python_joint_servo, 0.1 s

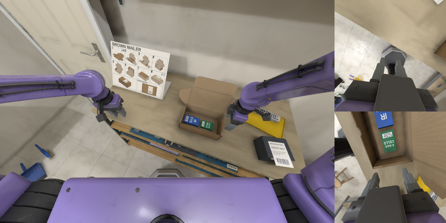R joints 159 8 -11 129 2 -34 -67, 386 -314 979, 0 1 -100, 93 -36 0, 65. L joints 157 49 22 129 -44 -67 67, 402 228 1031, 5 -9 -99, -1 -100 9, 30. Torso joints 792. Base. Head 0 57. Camera 118 1 1495, 54 0 -84, 0 -100 0
right.servo_j([2.780, 0.138, -0.184, 2.254, 0.035, -0.587, -1.175])
right.gripper.move(0.065)
left.servo_j([2.738, 0.860, 0.391, 2.259, -0.761, -1.167, 1.162])
left.gripper.move(0.030)
torso.move(0.792)
base.move(0.000, 0.000, 0.000)
head.move(0.000, 1.002)

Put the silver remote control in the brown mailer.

right.servo_j([2.790, 0.269, -0.387, 2.167, -0.028, -0.648, -1.270])
left.servo_j([2.740, 0.861, 0.390, 2.260, -0.762, -1.167, 1.163])
head.move(0.002, 0.999)
